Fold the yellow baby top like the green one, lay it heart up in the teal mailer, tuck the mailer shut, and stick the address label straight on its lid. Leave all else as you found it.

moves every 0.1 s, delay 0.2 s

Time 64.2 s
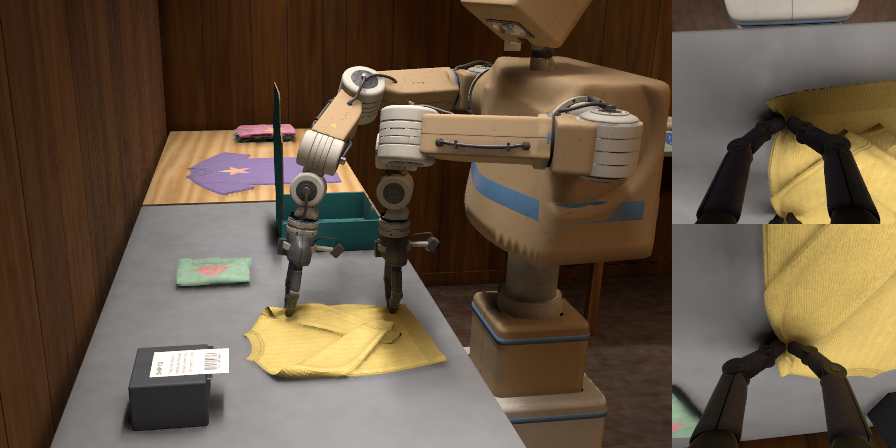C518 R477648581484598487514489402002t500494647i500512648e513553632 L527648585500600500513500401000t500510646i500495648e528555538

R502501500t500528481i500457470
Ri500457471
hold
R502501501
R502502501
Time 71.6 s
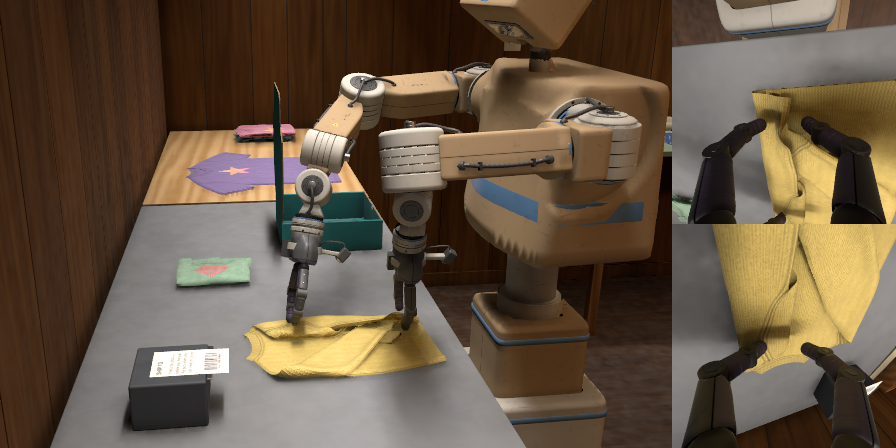C518 R480642557484591462520465409039t500472646i500528646e513556630 L531644566498598520512520403040t500528646i500472646e527556504

hold
L501499500
hold
hold
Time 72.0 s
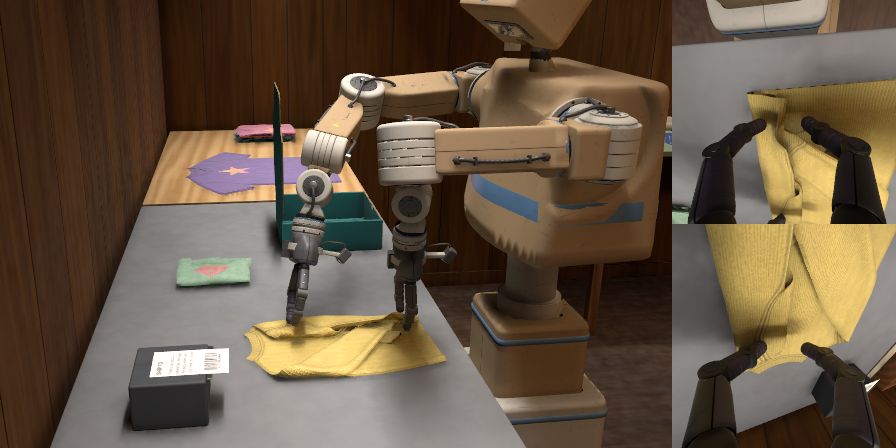C518 R481641556484590460520464409039t500472646i500528646e513556631 L531644565498599514512514402040t500528646i500472646e526555508

hold
hold
R502490502e500491499 L501491500
R502481503501500499500 L501484500
R503476505502501499500 L501480499
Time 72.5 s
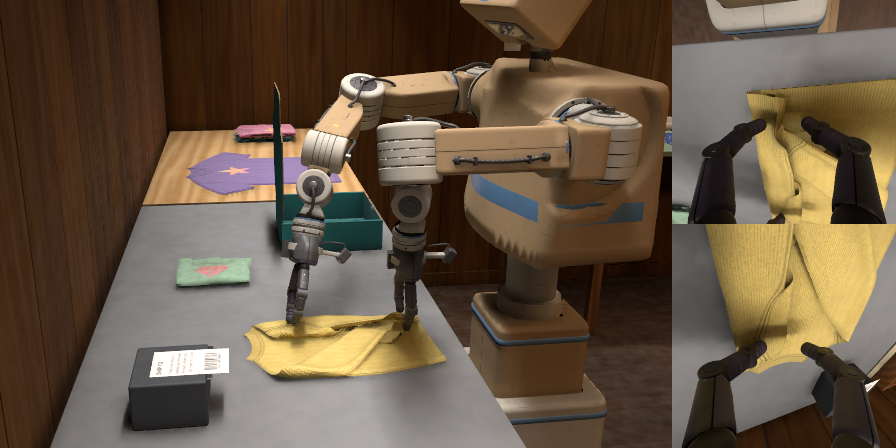C518 R481641556484590460520464409039t500472646i500528646e513556631 L531644565498599514512514402040t500528646i500472646e526555508

R504478508503501498500 L501480498
R505481513504500498500 L499480495
R506484519506501498500 L497482492499500501500
R509487527507501498500 L493484486498500501500
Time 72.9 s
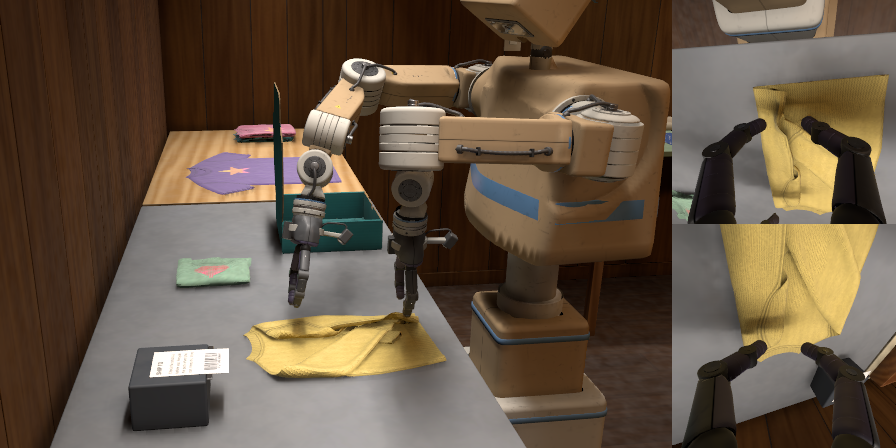C518 R482632559485592464519466408039t500472646i500528646e513549632 L531636564498599514512514402040t500528646i500472646e527549506

R511488533507501497500 L490485480498500501500e507482483
R513489539507501497500 L485486475498500502500e510477480
R516491542508501497500e498484522 L481487473e511482478
R517493538508501497500 L480489478499500502500
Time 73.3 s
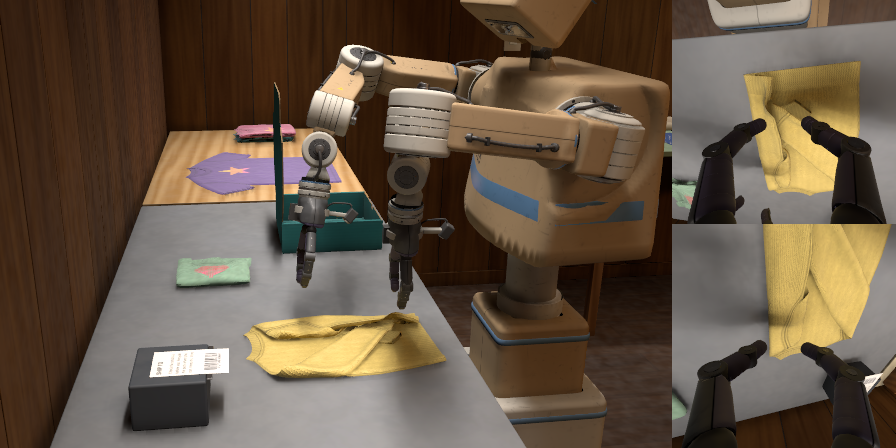C518 R485627571488595473516475405039t500472646i500528646e512542638 L527630557496599512512512401040t500528646i500472646e529542501

R519495532508501497500 L479492483498500502500
R521497526508501496500 L477495488498500503500
R524499520508501496500 L477496493499500504500
R527499515507500496500 L477497496499500504500
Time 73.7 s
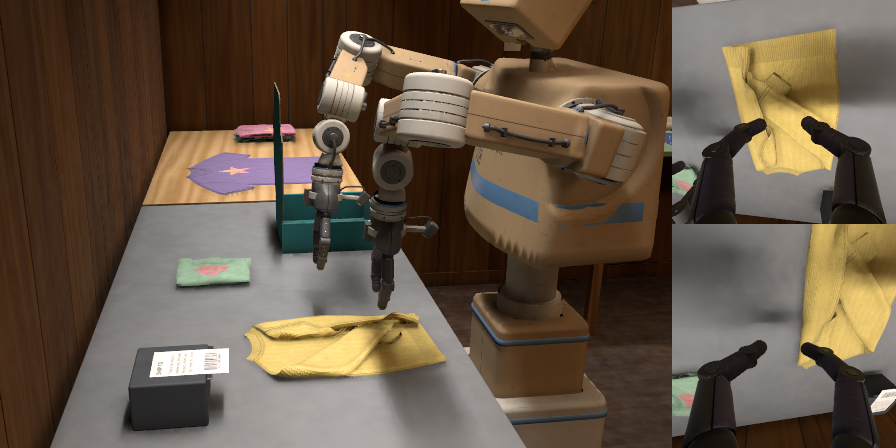C518 R492625585491598482514484402039t500472646i500528646e512536647 L519626548494599510512511401040t500528646i500472646e532537493

R529499512506500496500 L477497497499500503500
R529499510506500497500 L478497498499500503500
R528499508506500497500 L479498499500500503500
R526499506505500497500 L481498499500500503500
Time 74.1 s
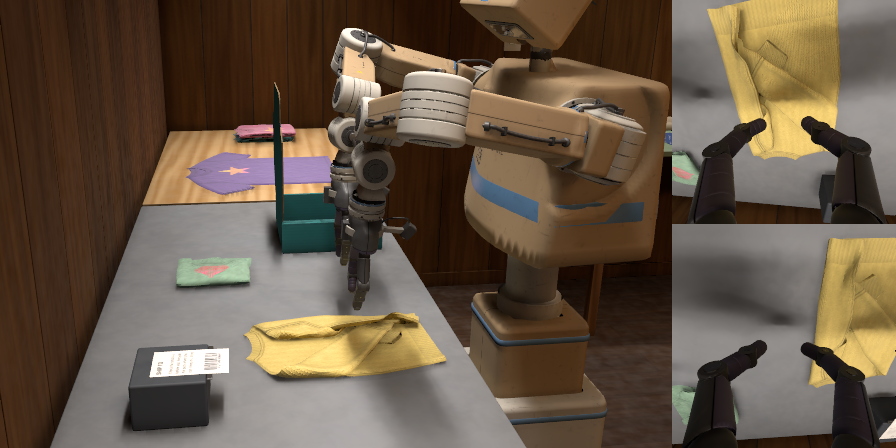C518 R504625593497600493513494401039t500472646i500528646e512534647 L507625546489599509511510401040t500528646i500472646e532537493

R522499504503500498500e502497493 L484498499500500503500
R514499503502500498500 L491498500
R506499501501500499500
hold
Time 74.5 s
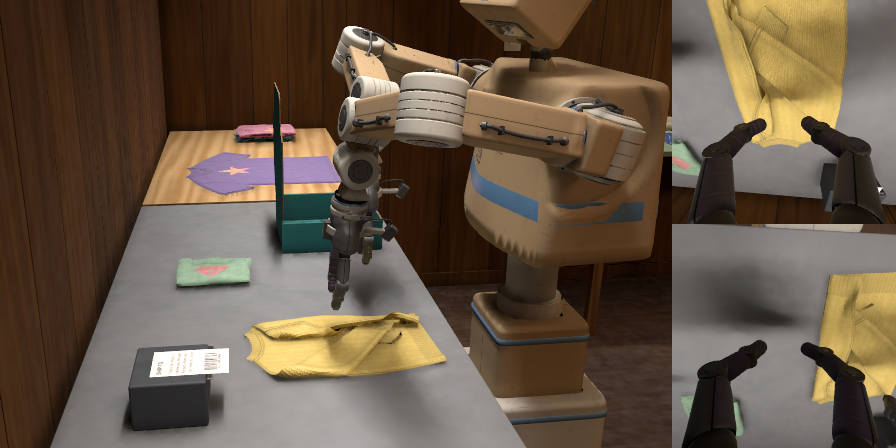C518 R514625595499600499513499401039t500472646i500528646e513533645 L498625545486599509511511401040t500528646i500472646e532537494

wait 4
R501499500 L501499500
hold
hold
hold
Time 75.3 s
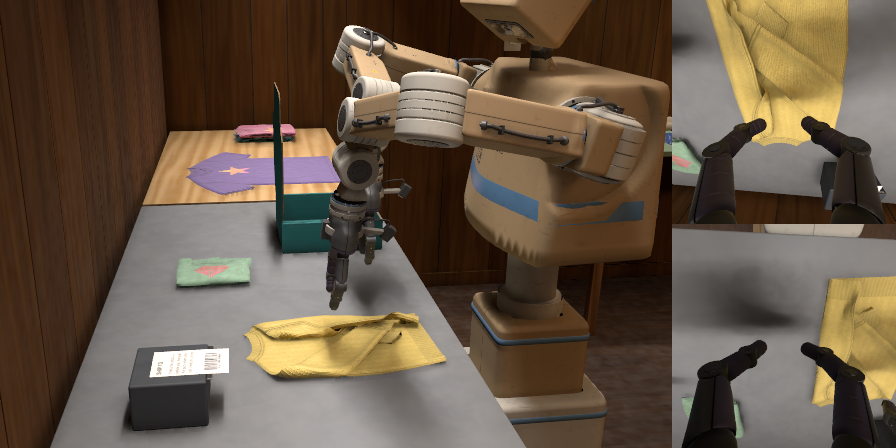C518 R515625595500600500513500401039t500472646i500528646e513533644 L498625545485598509511511401040t500528646i500472646e532537494

B500503500
B500514500
B500529500
B500543501
R502498495 L502499495 B500551501
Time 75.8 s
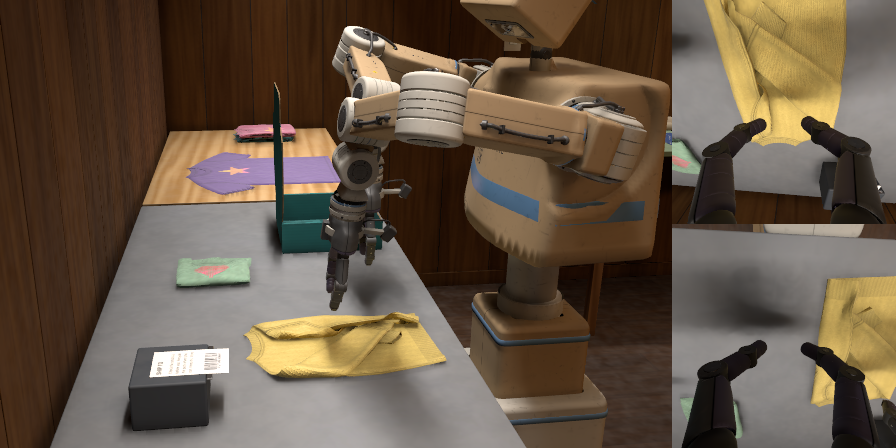C518 R515625594500600499513499401039t500472646i500528646e513533642 L498625544485599508511510401040t500528646i500472646e532537492

B501556501
B501557501
B500553501
B500544501
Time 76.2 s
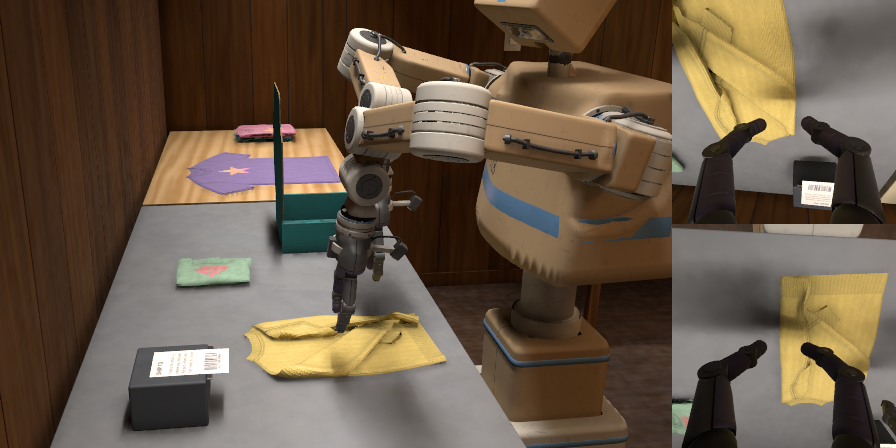C518 R518625571500600500513500401039t500472646i500528646e515533620 L501625521485598509511511401040t500528646i500472646e535537471

B500530501
B500516500
hold
hold
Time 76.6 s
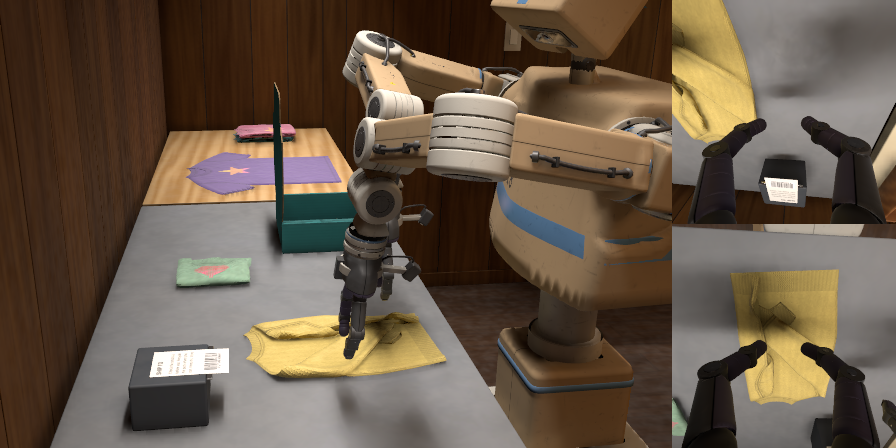C518 R520625552500600500513500401039t500472646i500528646e517533602 L504625502485598509511511401040t500528646i500472646e537537452

hold
hold
hold
hold
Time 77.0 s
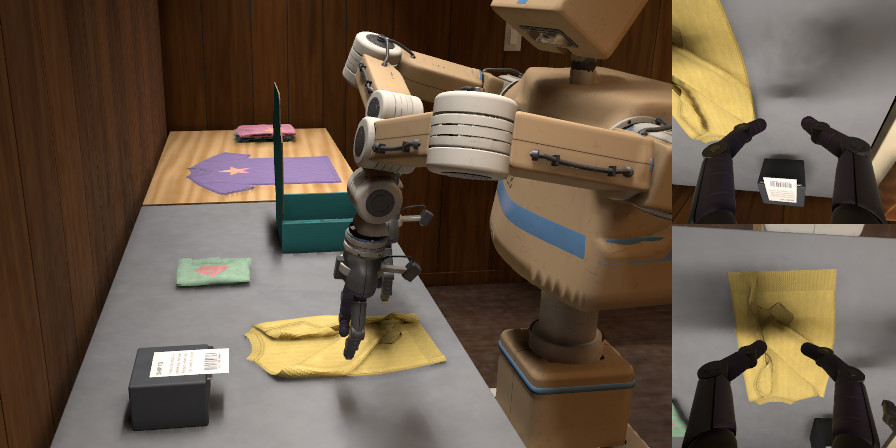C518 R520625552500600500513500401039t500472646i500528646e518533601 L504625502485599509511510401040t500528646i500472646e537537451

hold
R505500498 L498499505
R508500494 L494499509
R510501492 L492500511
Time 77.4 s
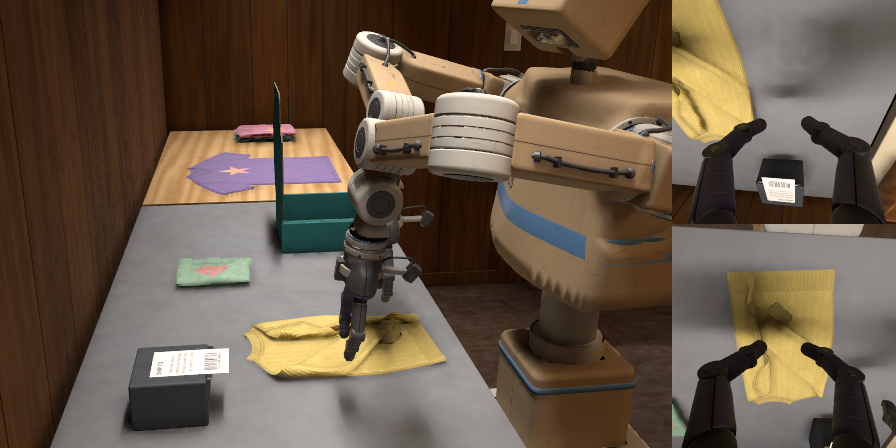C518 R520625551500600500513500401039t500472646i500528646e518533600 L504625501485598509511511401040t500528646i500472646e537537451

R511502491500499500500 L491501512500499501500
R513503490 L490502513
R513504490 L490503513500499501500
R513505489 L490505514
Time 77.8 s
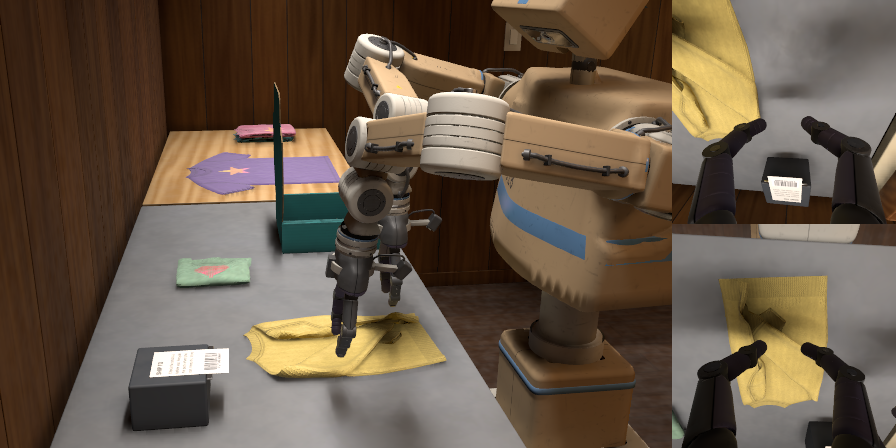C518 R523626548500600500514500401039t500472646i500528646e518534596 L500625506485598509512510401040t500528646i500472646e535538456

R513506489500499500500 L490506514
R513508489 L490507514500499501500
R512509490 L490507513500499502500
R511509490499499500500 L491508512
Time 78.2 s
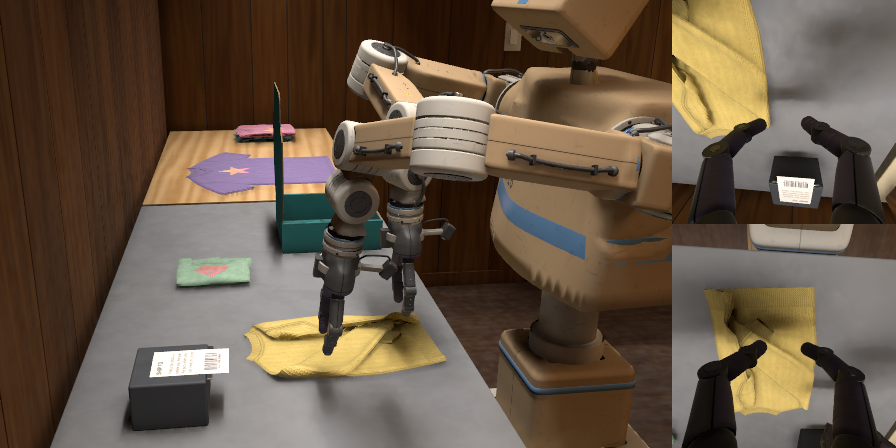C518 R529629543500600500514500401039t500472646i500528646e520536590 L495628511484598508512510401040t500528646i500472646e533540463

R510510491 L493509511500499501500
R508510493 L494510510500499501500
R507511494500499500500 L494510508
R506512494 L496511507500500501500
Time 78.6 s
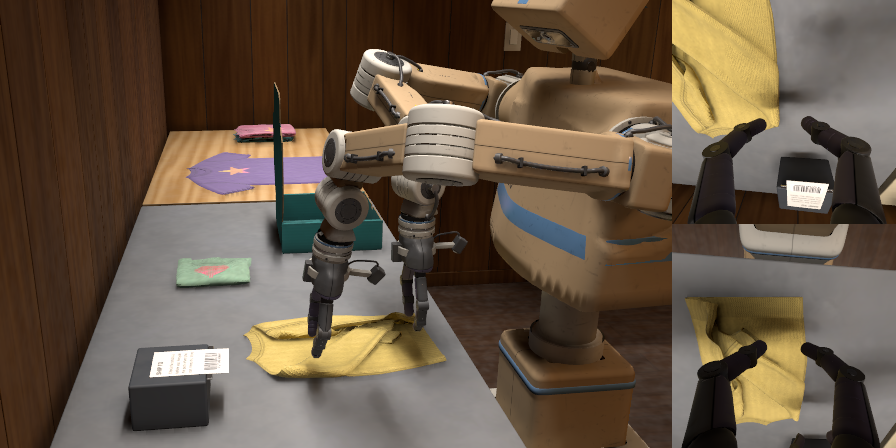C518 R533633538500600500516500401039t500472646i500528646e521540585 L491632517483598508514511401040t500528646i500472646e532544470

R506512494 L497512506
R505512496 L498513505
R504513497500500501500 L498513504
R503513497 L499512503
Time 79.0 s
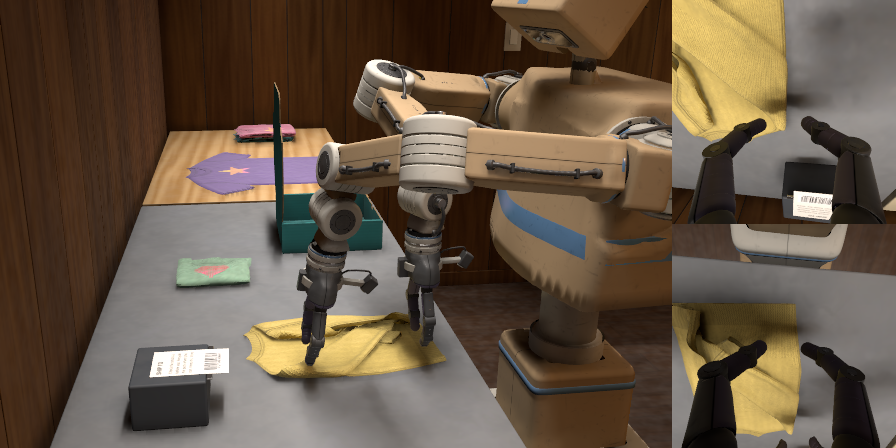C518 R535639535501600500516500401039t500472646i500528646e522544581 L488637520482598508514511402040t500528646i500472646e531548474

R502512498 L500512503
R502510499e499514499 L500511502
R502509499e499515500 L501510501
R501505500
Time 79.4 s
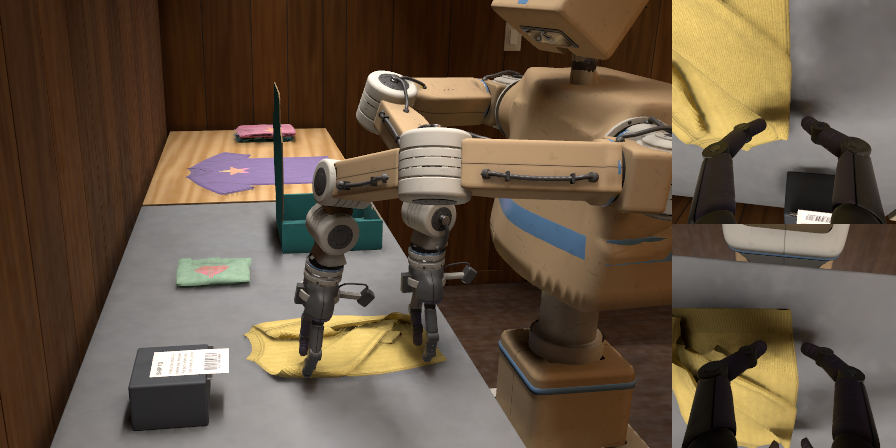C518 R536645534500600500516500401039t500472646i500528646e523549578 L487644521482598508514511402040t500528646i500472646e531552477

L501500501
hold
hold
hold
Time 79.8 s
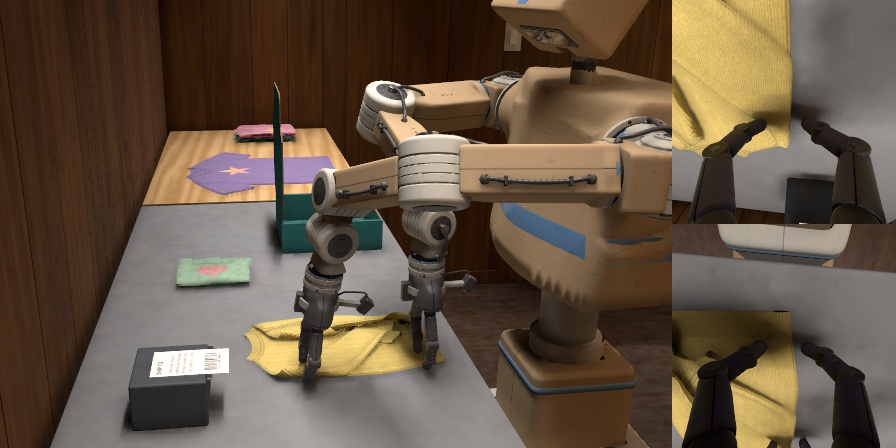C518 R536648534500600500516500401039t500472646i500528646e523552578 L487647521482598508514511402040t500528646i500472646e531554478

R501499498 L501499500
R501500497 L501500500
R502501498 L501501500
R502502500 L501501501
L501501501
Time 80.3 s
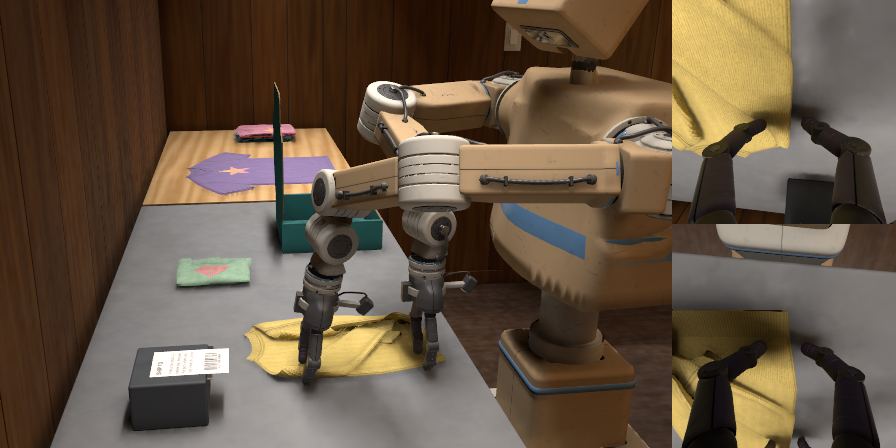C518 R536648533500600500516500401039t500472646i500528646e523553577 L487647521482598508514511402040t500528646i500472646e531554478

R501501500 L501501500
L501501500
hold
R501501501
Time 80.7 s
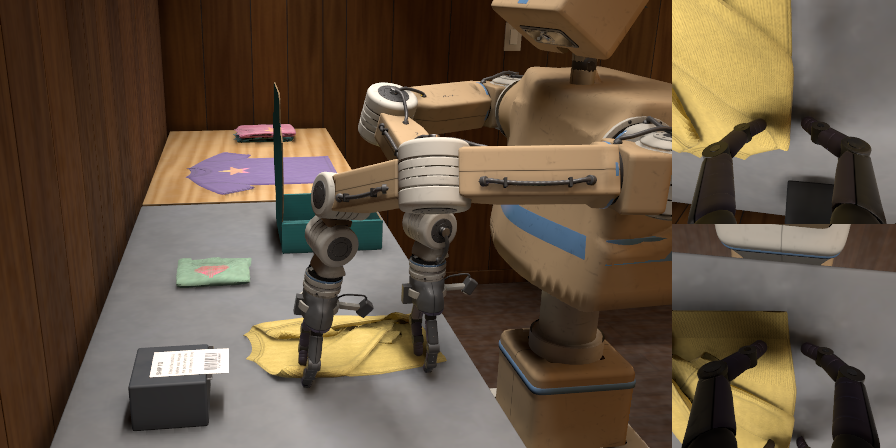C518 R537649533500600500516500401039t500472646i500528646e523553577 L487648521482598508514511402040t500528646i500472646e531555478

L500501501
Lt500501501
R501501500
L501501500
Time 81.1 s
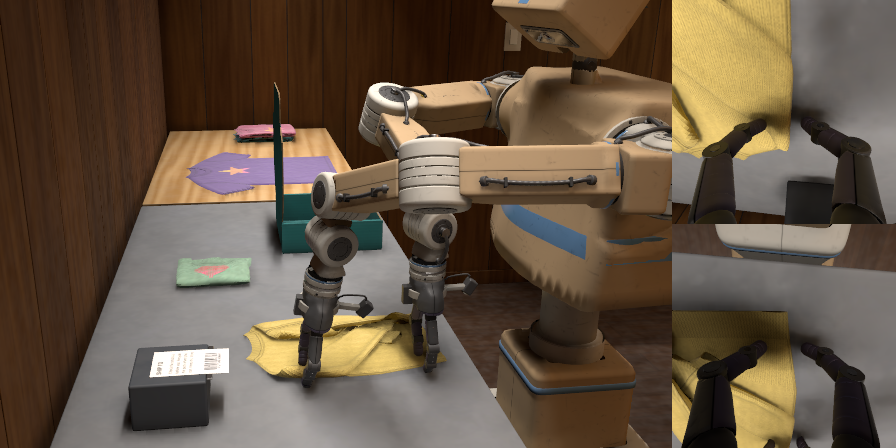C518 R537649533500600501516501401039t500472646i500528646e523553577 L487648521482598508514510402040t500528645i500472646e531555479

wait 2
Rt500504500i500496500 Lt500496501i500504501
Lt500496500i500504500
Rt500504500i500496500 L501501501t500495500i500505500
Rt500504500i500496500 Lt500494500i500505500
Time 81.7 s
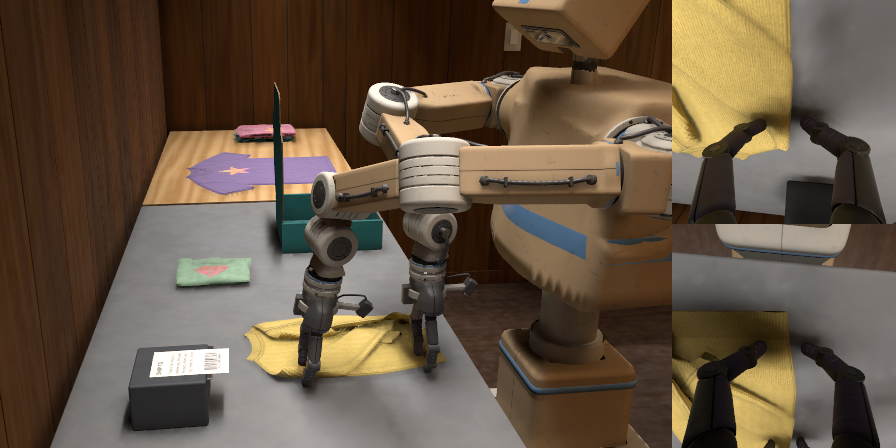C518 R537649533500600501516501401039t500472646i500527646e524553577 L487648521482598507514510401038t500527646i500472646e531555479

Rt500504500i500496500 L501500502i500505500
Rt500504500i500496500 Lt500495500i500505500
Rt500504500i500496500 Lt500495500i500505500
Rt500504500i500496500 Lt500495500i500505500
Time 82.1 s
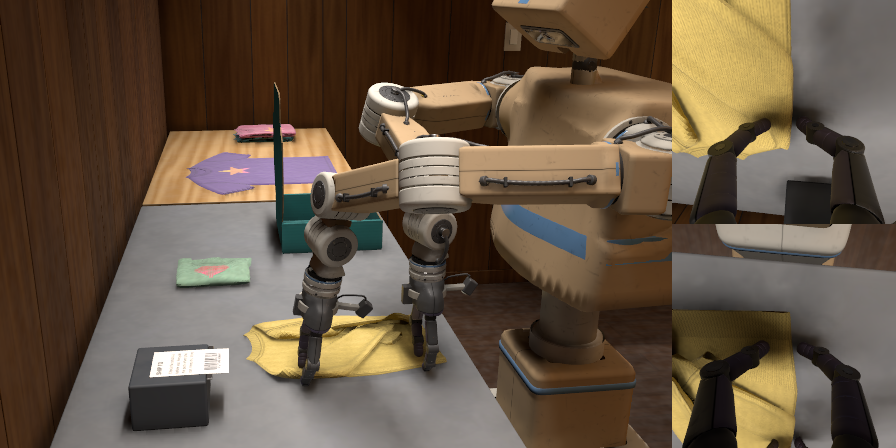C518 R537649533500600501516501401030t500475646i500522646e524553577 L487648521482598508514510401027t500522646i500478647e531555479

Ri500496500 Lt500495500i500505500
Rt500498500i500496500 L502500500t500495500i500505500
Ri500496500 Lt500495500i500506500
Ri500496500 L501501500t500495500i500506500
